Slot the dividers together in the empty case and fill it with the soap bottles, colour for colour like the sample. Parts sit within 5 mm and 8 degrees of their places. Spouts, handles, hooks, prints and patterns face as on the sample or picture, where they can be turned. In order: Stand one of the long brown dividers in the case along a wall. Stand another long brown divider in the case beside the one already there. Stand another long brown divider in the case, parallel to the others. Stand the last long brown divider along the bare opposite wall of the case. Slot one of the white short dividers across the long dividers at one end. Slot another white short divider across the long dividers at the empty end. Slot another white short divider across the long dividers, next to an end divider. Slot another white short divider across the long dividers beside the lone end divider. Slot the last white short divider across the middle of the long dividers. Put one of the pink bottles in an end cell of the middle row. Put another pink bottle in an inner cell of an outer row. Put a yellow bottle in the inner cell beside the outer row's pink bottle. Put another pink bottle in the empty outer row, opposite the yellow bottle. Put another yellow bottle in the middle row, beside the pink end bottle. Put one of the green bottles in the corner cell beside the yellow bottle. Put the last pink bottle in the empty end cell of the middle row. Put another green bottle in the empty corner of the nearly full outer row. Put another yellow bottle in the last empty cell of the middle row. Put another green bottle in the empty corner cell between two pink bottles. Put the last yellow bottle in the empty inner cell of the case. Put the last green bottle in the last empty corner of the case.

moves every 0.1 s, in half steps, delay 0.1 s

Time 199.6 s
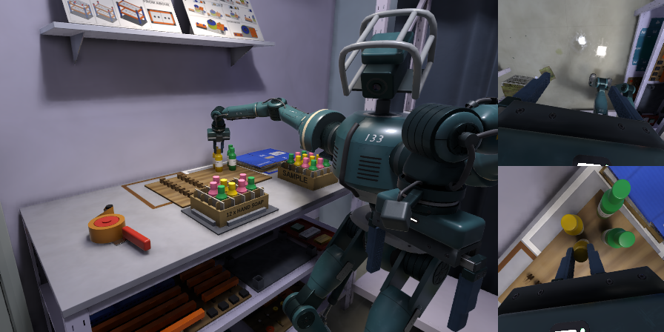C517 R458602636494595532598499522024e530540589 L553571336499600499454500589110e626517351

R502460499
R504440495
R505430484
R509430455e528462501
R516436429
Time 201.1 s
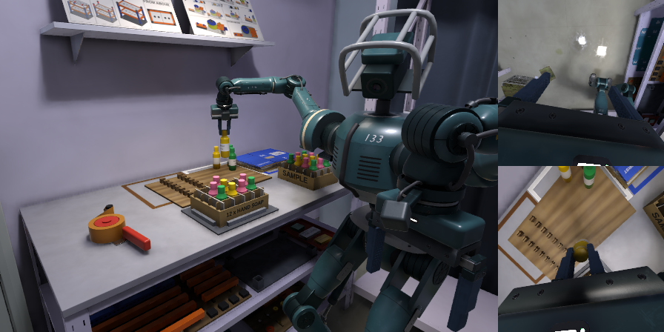C517 R471567579495595531598498522024e546516586 L552571336500600499454501589110e626517351

R524482393
R523484392497500500500
R521486390
R524490390
R524498390
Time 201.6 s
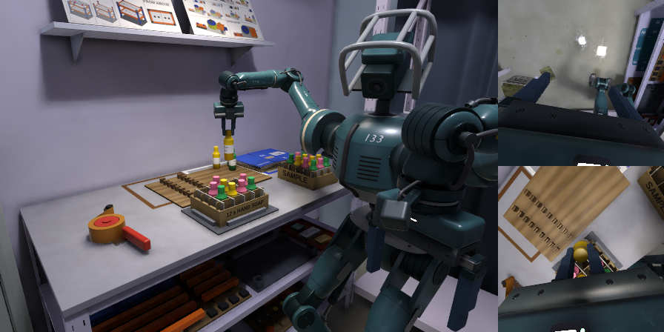C517 R478562550495595530598499522024e542509580 L553571336500600499454501589110e626517351

R523504392
R520516399
R518528413e463480458
R512546443e459508483
R503558475
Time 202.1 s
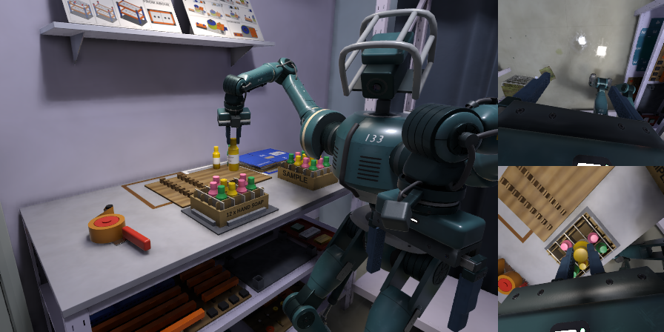C517 R484566524495595530598499522024e533501567 L553571336499600499454500589110e626517351

R500554493
R500542497
R502524499
R500508500
hold
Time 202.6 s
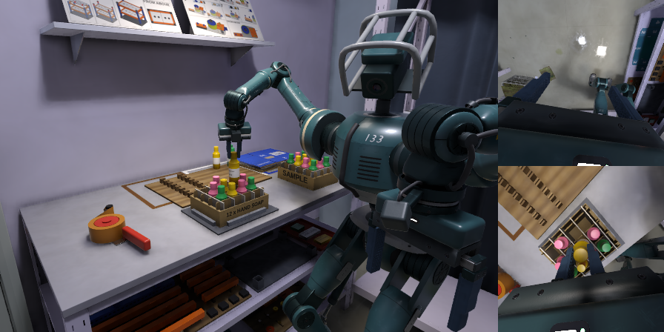C517 R484577523495596529598498521024e527504567 L552571336499600499454500589110e626517351

hold
R498508501
R497518502
R498522501
R500522500501498502500
R500522500
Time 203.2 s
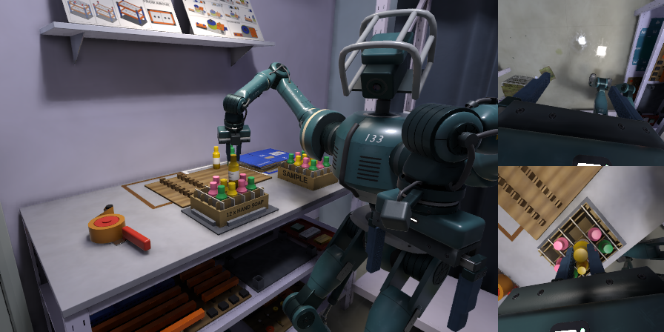C517 R484580523495596529598498521024e525505567 L552571336499600499454500589110e626517351

R500524500
R498528501
R500530500
R500532500
R500532500
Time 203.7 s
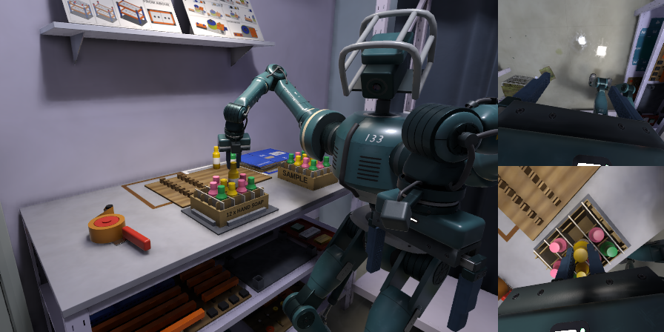C517 R483588523494595530598499522024e523506566 L552571336499600499454500589110e626517351

R500530500
R500530500
R500530500
R500530500
R500526500
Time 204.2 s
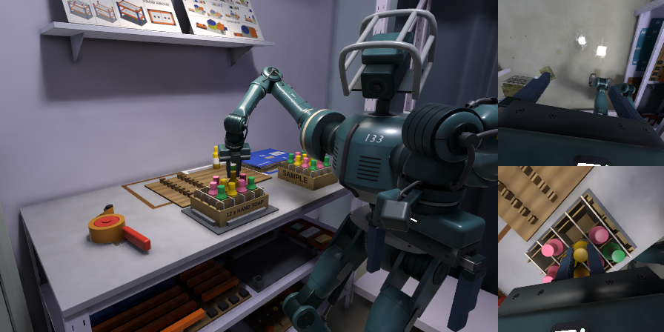C517 R484597523494595530598499522024e519509565 L552571336499600499454500589110e626517351

R500520500
R500510500
hold
hold
R500502500500500500511
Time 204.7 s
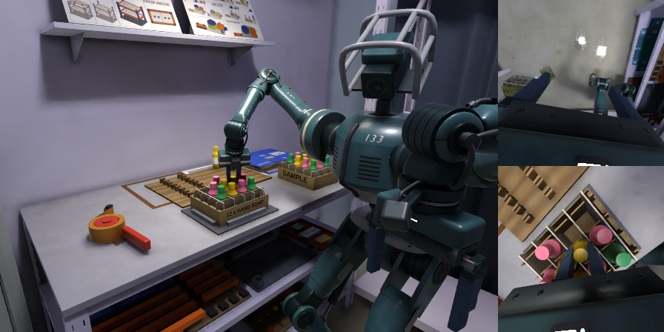C517 R484601523494595530598499522024e517510564 L553571336499600499454500589110e626517351

hold
hold
hold
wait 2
R500482500
R500462500
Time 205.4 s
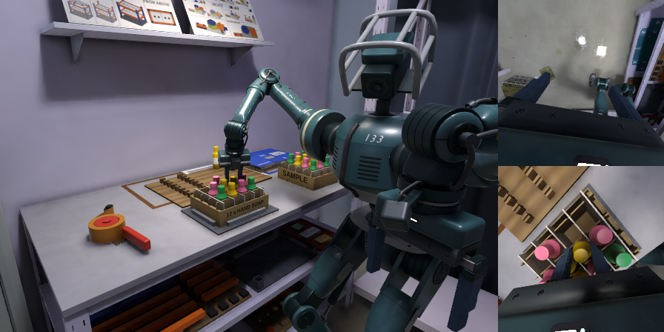C517 R484601523494595530598499522035e516510564 L553571336499600499454500589110e626517351

R500448507
R500442520499502498507
R496448551
R494458580e560522562
R495472595497500500500e569528563
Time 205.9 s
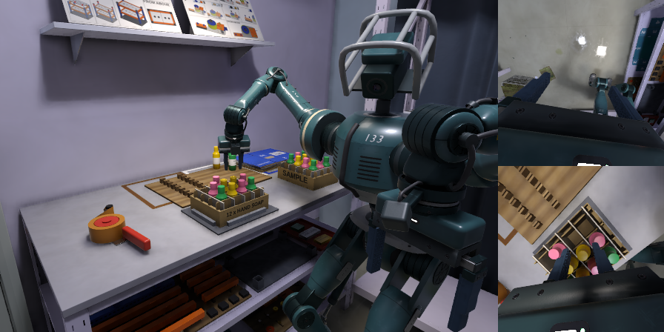C517 R483588529495596529598499521042e525509571 L553571336499600499454500589110e626517351

R495482602497500500500e572524553
R495488605497500500500e569512537
R495492608499500498500
R493496609499500498500
R493498609497500500500
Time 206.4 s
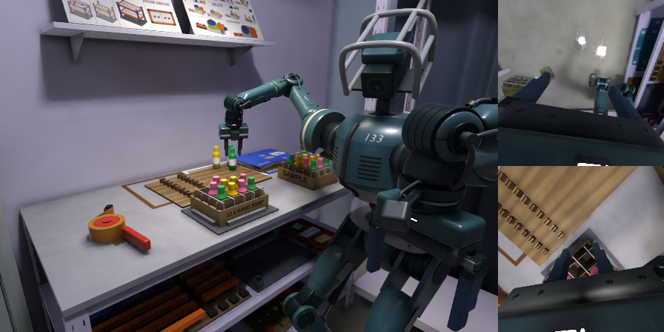C517 R481583556495597526598499522042e544515584 L553571336499600499454500589110e626517351

R493500609497500500500
R493500609
R493502609498500501500
R493504606497500500500
R493506606497500500500
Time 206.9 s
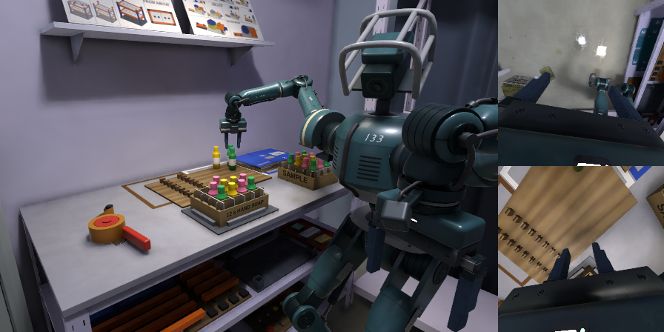C517 R479583586495597523598500522042e555516588 L553571336499600499454500589110e626517351

R492508605497500500500
R493508606
R493510606498500501500
R493514606497500500500
R492516605497500500500
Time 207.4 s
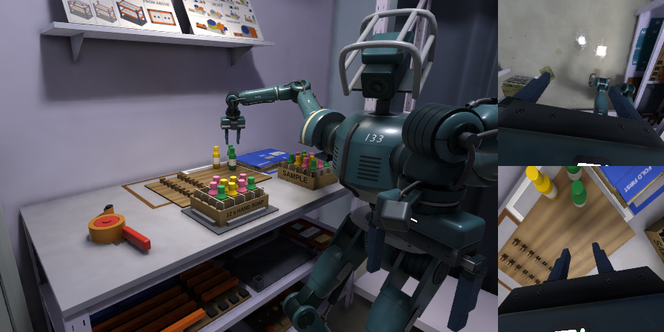C517 R478585615496598519597500522042e554522590 L553571336499600499454500589110e626517351

R492518597
R493520589498500501500
R494522565
R495520539500500500500
R496512518
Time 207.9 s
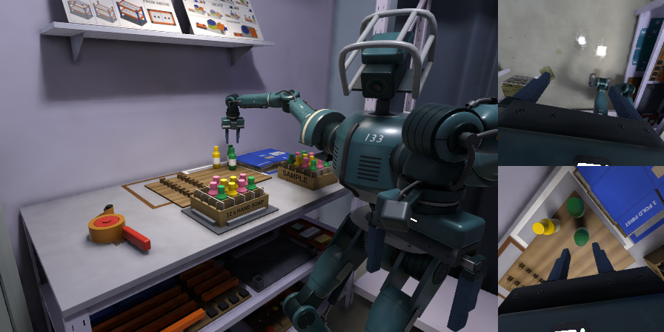C517 R476591640496599517597500522042e543532592 L552571336499600499454500589110e626517351

hold
R500500500
hold
R500502500
R500512500
R500524500502500499500
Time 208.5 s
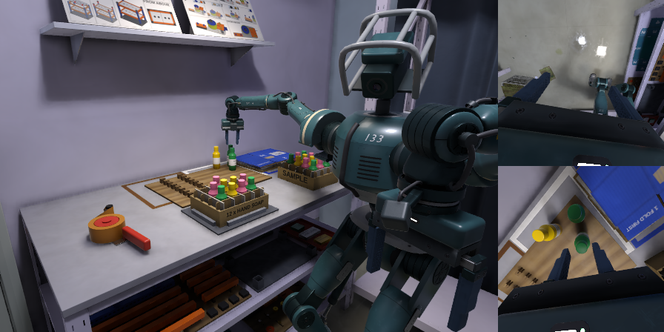C517 R476592642496598517597500522042e541534592 L553571336499600499454500589110e626517351

R500534500
R500538500503502500500
R500532500
R500524500500500500500
R500514500
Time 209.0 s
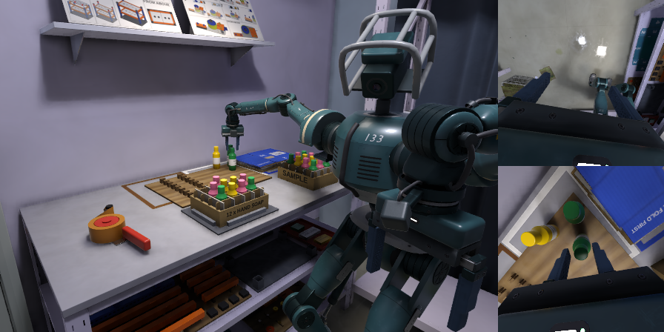C517 R476601642497598519598499522042e541536592 L553571336499600499454500589110e626517351

hold
hold
R500500500500500500479
hold
hold
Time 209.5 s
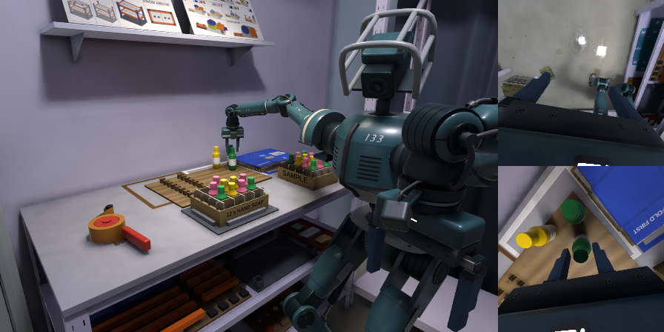C517 R476602642497598518598499522039e541536592 L553571336499600499454500589110e626517351

hold
hold
hold
R500480500500500500496
R502460499
R501442494
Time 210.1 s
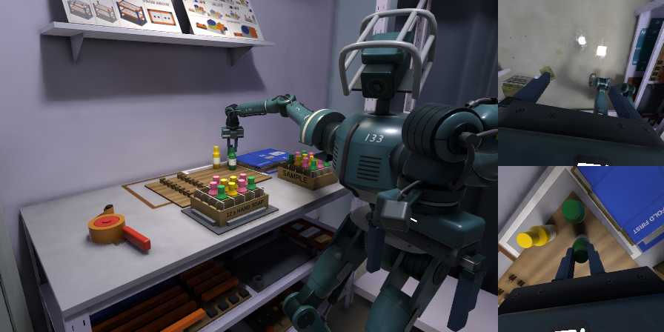C517 R476601642497598518598499522024e541536592 L552571336500600499454500589110e626517351

R498434484
R494432456
R491434429
R488440413e525466493
R487448404
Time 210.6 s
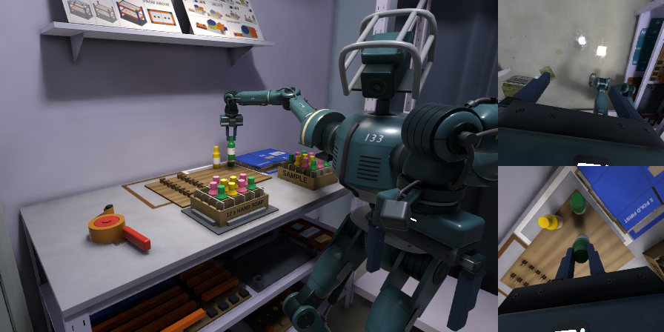C517 R475584633497598519598499522024e545527591 L552571336500600499454500589110e626517351

R487454401
R487458399
R486464397
R483466397497500500500
R485468395
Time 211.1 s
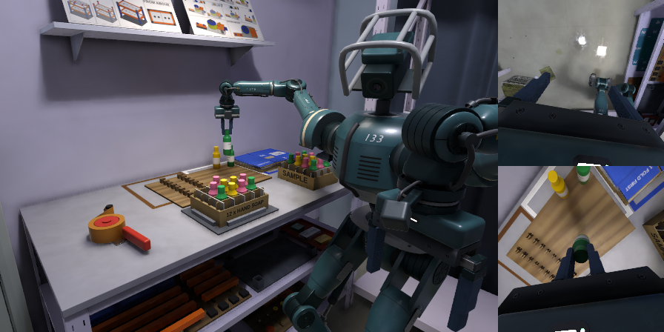C517 R471571606496598519598500522024e548520588 L553571336500600499454500589110e626517351

R485470395499500498500
R485474395
R484476394
R484478394
R485478393497498500500
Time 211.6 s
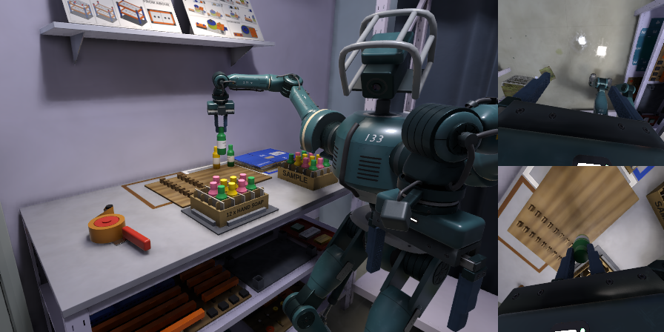C517 R467564577497598518598499522024e542514583 L552571336500600499454501589110e626517351

R485482393
R484486391
R483490392
R481492391
R484500391
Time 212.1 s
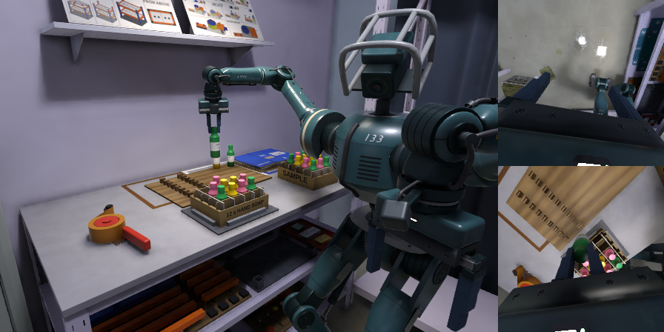C517 R463559547498599517597498522024e531506572 L552571336500600499454501589110e626517351

R484510391497500500500e453482443
R484524401e451498452
R485540415e451512462
R490560445e459524483
R493570475e472526499
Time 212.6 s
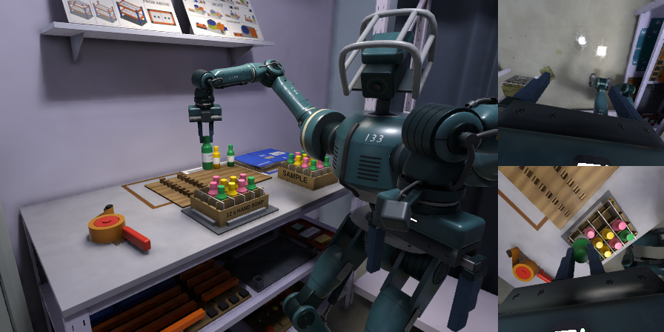C517 R459564519498599516598498522024e518503558 L552571336499600499454500589110e626517351

R495562494
R497544500
R500522500
hold
hold
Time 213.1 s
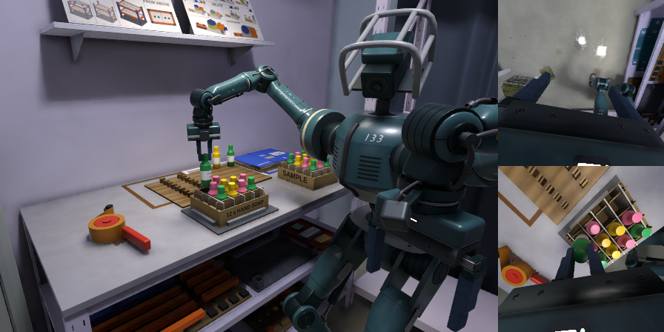C517 R458578515498599516598498522024e513507557 L552571336499600499454500589110e626517351

hold
hold
R501510502
R502520503501500502500
R501522504
R501522502501500502500
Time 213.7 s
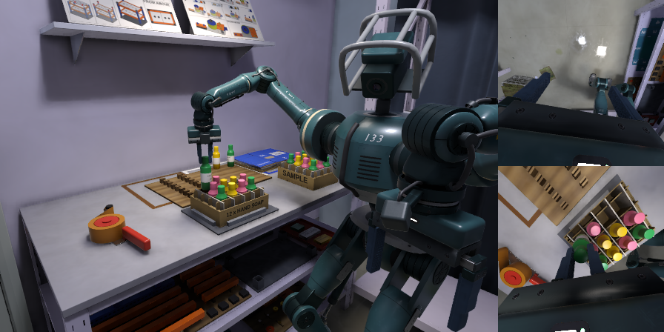C517 R459581516497599516598499522024e513508558 L552571336499600499454500589110e626517351

R500524500
R500526500
R500528500
R500530500
R500530500
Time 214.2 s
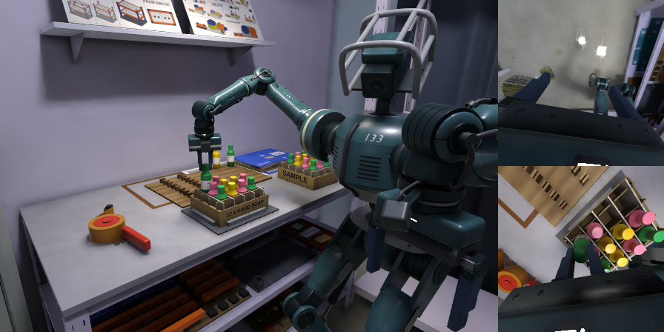C517 R459588516497599517598499522024e511510557 L552571336499600499454500589110e626517351

R500532500
R500532500
R500532500
R500532500
R500530500
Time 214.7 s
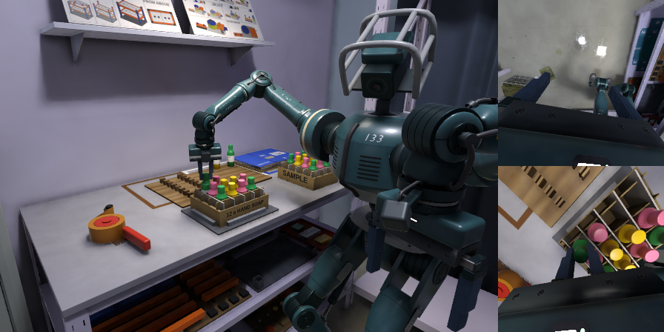C517 R459597516497599517598499522024e509512557 L552571336499600499454500589110e626517351

R500526500
R500520500
R500512500
hold
hold
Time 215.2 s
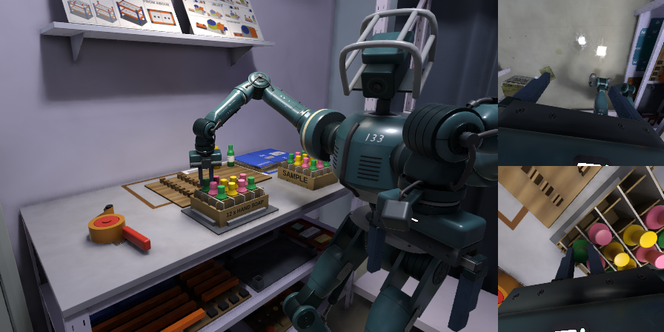C517 R459602516497598517598499522024e507514556 L553571336499600499454500589110e626517351

R498500501500500500500
hold
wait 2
R500502500500500500511
hold
hold
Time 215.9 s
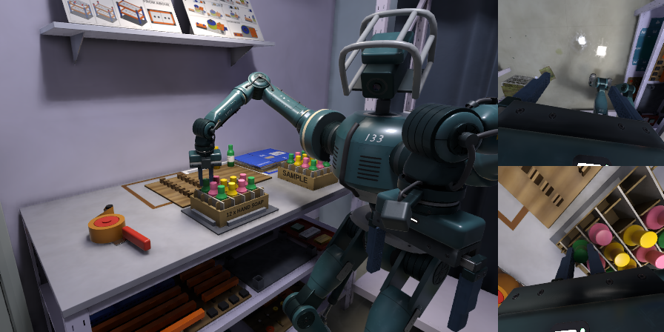C517 R459602516497599517598499522025e507514556 L553571336499600499454500589110e626517351

hold
hold
hold
R500484500
R500466500
R500450507
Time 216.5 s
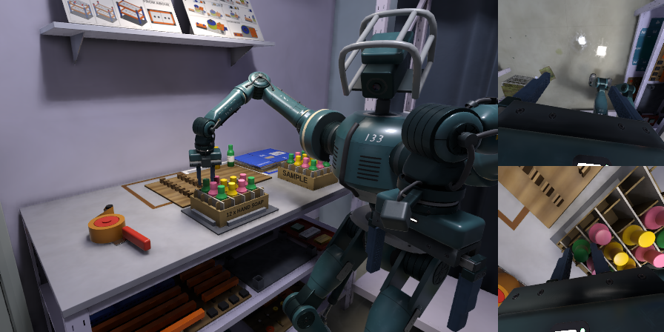C517 R459599516497599517598499522035e507514556 L552571336500600499454500589110e626517351

R500446520500498500507
R498450550503494500500
R497458578506490501500
R497470598506490501500
R498480605507490502500
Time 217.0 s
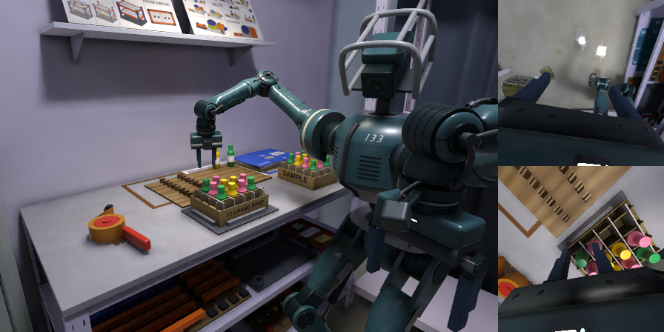C517 R458586529495598519596500527042e515512564 L553571336499600499454500589110e626517351

R497488608507488502500
R496490609507488502500
R496492609508488501500
R497496611508488501500e542520535
R496498609507488502500e542510528
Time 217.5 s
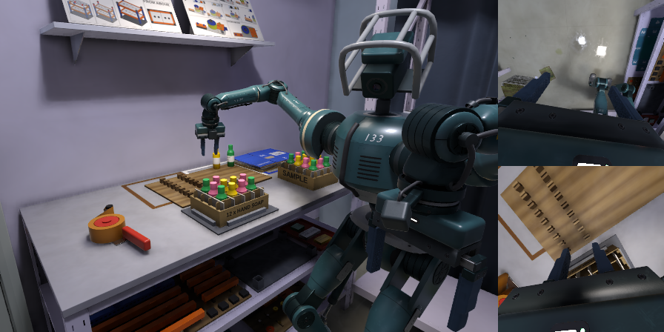C517 R457583559491597523592500538042e527521581 L553571336499600499454500589110e626517351

R496498609508488504500
R496500609508488504500
R497500611508488504500
R496502609507488502500
R496504609507488502500
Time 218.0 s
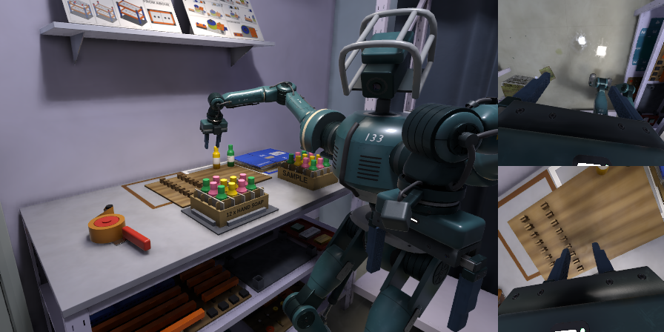C517 R456583589485595528587500549042e537523587 L553571336499600499454500589110e626517351

R496506606506488505500
R496504606506488505500
R495506608505488504500
R495510605505488504500
R495512605506488505500
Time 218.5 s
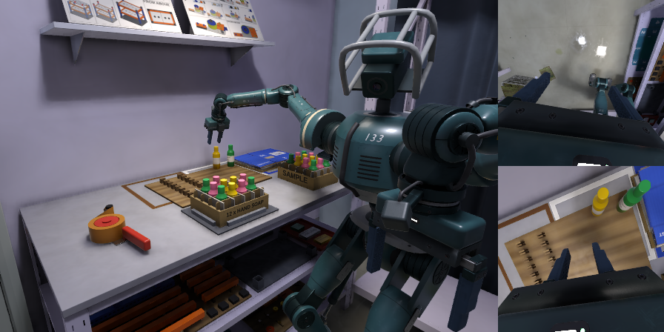C517 R455585619478593530581500559042e541526589 L553571336499600499454500589110e626517351

R494514603506488505500
R494516600505488504500
R496518589505490504500
R496518564504494505500
R498518537502496503500
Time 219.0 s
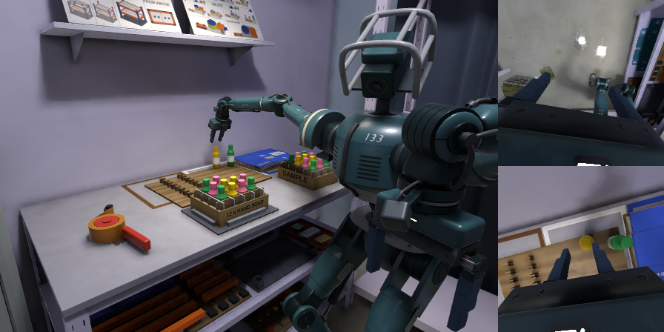C517 R454589645472590532574500567042e536536591 L552571336499600499454500589110e626517351

R498512517
hold
hold
hold
hold
R498512501
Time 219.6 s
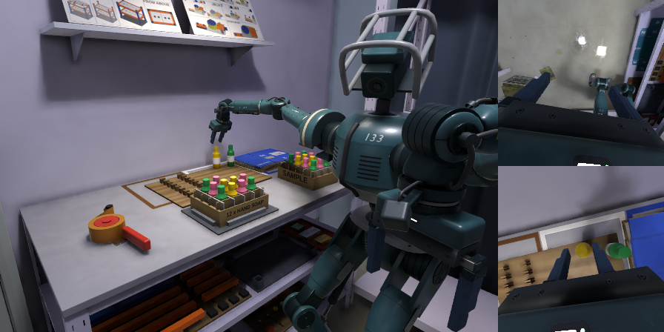C517 R453591649470590533574500568042e533539591 L553571336499600499454500589110e626517351

R498526501503500500500
R497536500
R498536501
R500532500
R500526500
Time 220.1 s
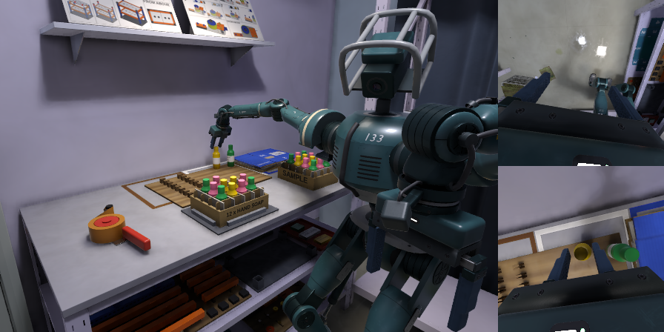C517 R453599649470589534573499568042e533541591 L553571336499600499454500589110e626517351

R500514500
hold
hold
R499500498500500500479
hold
hold
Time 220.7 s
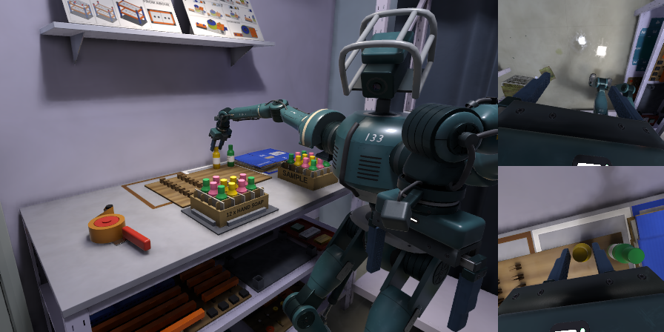C517 R453602649470589534573499568039e533542591 L553571336499600499454500589110e626517351

hold
hold
hold
R500482500500500500496
R502462499
R505444496
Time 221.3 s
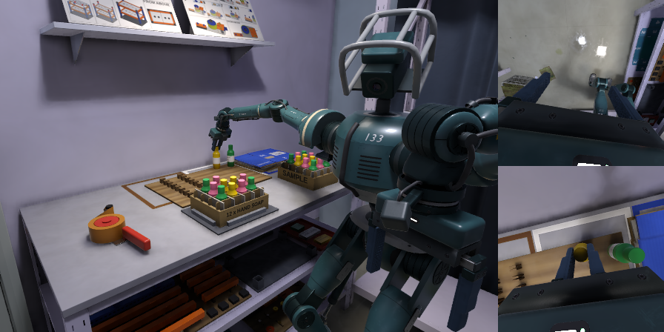C517 R453601649470589534573499568024e533542591 L552571336500600499454500589110e626517351

R505436486
R507438460
R513446429
R519458410e554442498
R520468401e549450495
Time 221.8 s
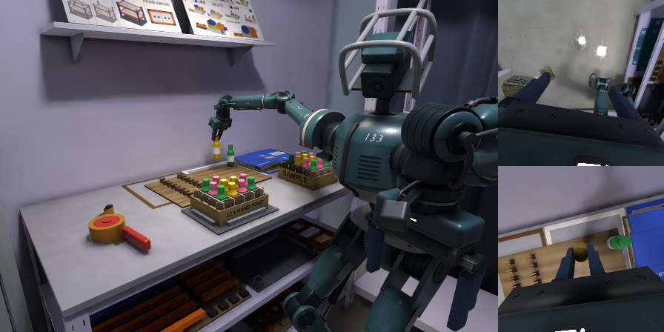C517 R455585640470589534574499568023e540531591 L552571336500600499454500589110e626517351

R519476397e541454491
R521478396
R521482396
R521486396499500498500
R519488394
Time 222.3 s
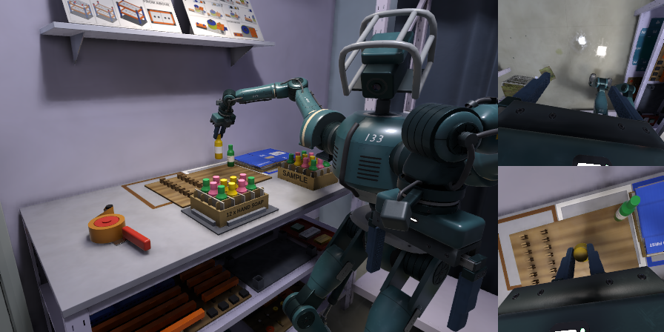C517 R460578612470589534573499568023e551518588 L553571336500600499454500589110e626517351

R519490394
R519492394
R519492394
R519494394
R518496393
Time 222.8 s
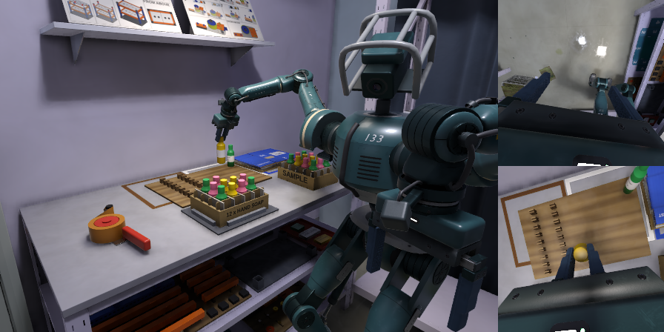C517 R466575583470590533573499568023e554510583 L553571336500600499454500589110e626517351

R519498394
R519500394
R519502394
R518504395
R517508398
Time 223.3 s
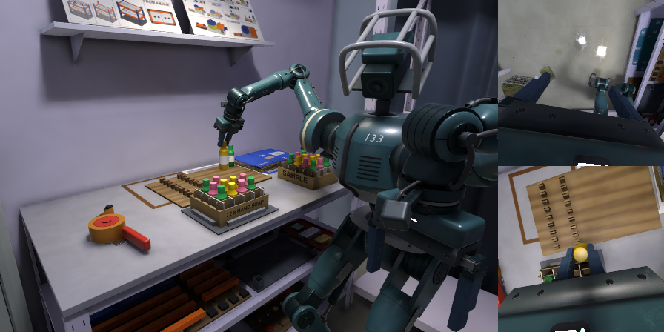C517 R471574554470590533574499568023e547505578 L553571336500600499454500589110e626517351

R516512407
R511514433
R507516460
R503510480
hold
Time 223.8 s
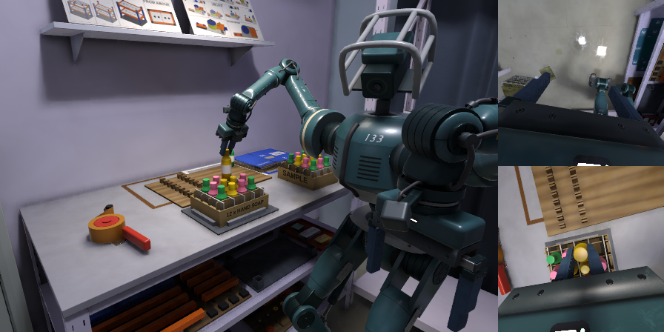C517 R476578533471590533574499568023e535501570 L552571336500600499454500589110e626517351

hold
hold
R499508496
R500516493
R499518496
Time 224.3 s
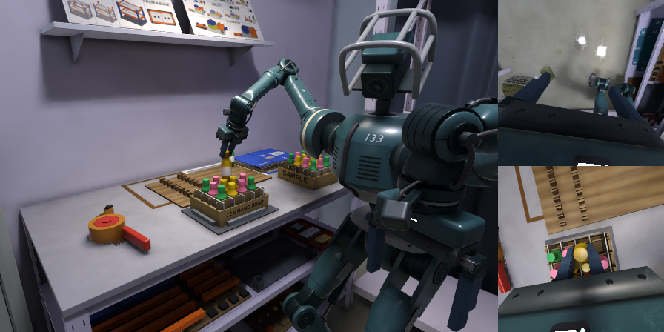C517 R476579532471590532574500568023e534501569 L553571336499600499454500589110e626517351

R499518498
R500522500
R500528500503500500500
R500528500
R499528498
